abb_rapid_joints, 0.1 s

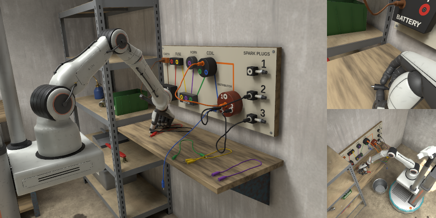R joints -20 52 89 76 33 -88, 662 383 758, -23 35 -91, 83 56 0, 5, tips 25 47 154, 26 85 157, 9 61 105, -14 57 94, -31 56 84. Torso joints 512. Base. Camera -118 -1049 1315, 49 83 -26, 85 -52 -7
MoveAbsJ [-19.8,52.3,89.2,75.6,32.7,-88.2], vmax, fine, tool0;
g_MoveTo 5.0;
Set_thumb [24.6,47.1,154.5];
Set_index [25.6,85.4,156.6];
Set_middle [9.2,61.4,105.2];
Set_ring [-14.2,57.1,93.6];
Set_little [-30.7,55.8,84.4];
Set_torso [512.0];
Set_base [0.0,0.0,0.0];

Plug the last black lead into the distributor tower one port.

MoveAbsJ [-19.8,52.4,89.1,75.8,32.7,-88.4], vmax, fine, tool0;
g_MoveTo 1.1;
Set_thumb [24.6,49.6,154.4];
Set_index [25.6,80.3,156.6];
Set_middle [9.1,61.5,105.4];
Set_ring [-14.6,57.4,93.5];
Set_little [-29.7,55.8,83.8];
